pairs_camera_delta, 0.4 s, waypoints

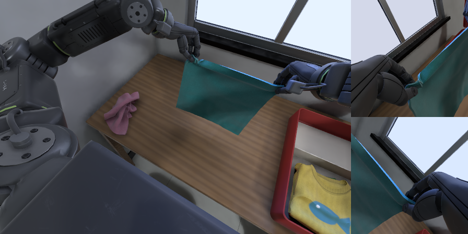R 263 -69 395, -5 36 93, 21 -91 36, 0, tips 12 38 102, 19 48 105, 3 45 105, -11 42 102, -23 43 92. L 50 -175 463, 30 66 69, -78 58 -22, 0, tips 14 -36 102, 17 -50 106, 3 -49 105, -11 -42 102, -24 -44 92. Base. Head 30 56. Camera 616, 0 -56 -83

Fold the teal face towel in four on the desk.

R: position x=+1 y=+0 z=+0 rotation rx=-0.1 ry=+0.1 rz=+0.0 thumb thumb_x=+3 thumb_y=+17 thumb_z=-9 index index_x=-2 index_y=-12 index_z=-4 middle middle_x=+1 middle_y=-6 middle_z=-3 ring ring_x=+0 ring_y=+1 ring_z=+0 little little_x=+0 little_y=+0 little_z=+0 | L: position x=-1 y=+0 z=+1 rotation rx=+0.2 ry=-0.2 rz=-0.1 grip=-1 thumb thumb_x=+1 thumb_y=-17 thumb_z=-8 index index_x=+0 index_y=+16 index_z=-6 middle middle_x=+0 middle_y=+6 middle_z=-3 ring ring_x=+0 ring_y=+0 ring_z=+0 | base forward=+0 left=+0 turn_left=+0.0
